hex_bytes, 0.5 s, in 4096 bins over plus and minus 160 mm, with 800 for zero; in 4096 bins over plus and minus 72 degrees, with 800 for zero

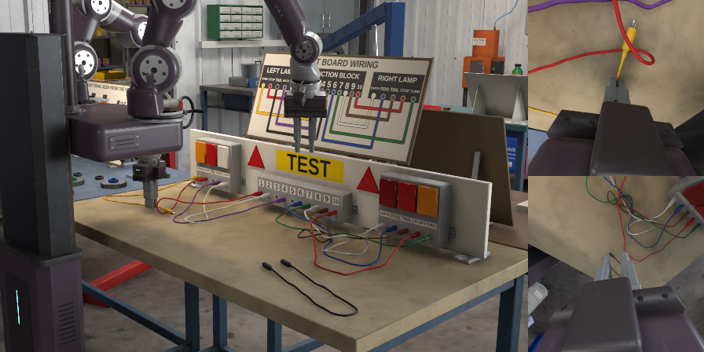R 94 268 1553, 1 99 14, 100 0 -4, 21. L -330 510 1954, 1 100 -1, -54 -1 -84, 3. Base. Camera 530, 0 21 98, 100 0 0

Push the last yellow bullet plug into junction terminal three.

8017FC7FE800800800C6B50A8017F4800800800FFF800800800
